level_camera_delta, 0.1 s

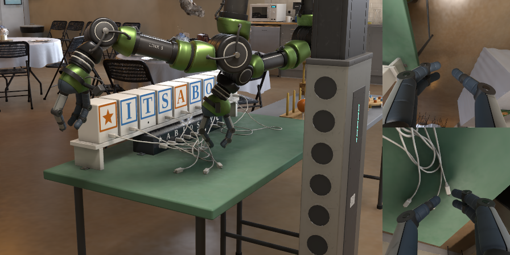R 80 449 1637, 3 100 -6, 99 -3 10, 22, tips 0 -20 146, 12 19 147, -12 19 146. L -308 306 1310, -22 97 14, -53 1 -85, 21, tips 0 19 146, 12 -19 146, -12 -19 146. Base. Camera 1328, 0 24 97, 100 1 0

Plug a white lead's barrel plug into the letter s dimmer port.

R505507489498489500499t500500500i500500500m500501500 L500500500t500501500i500499500m500500500
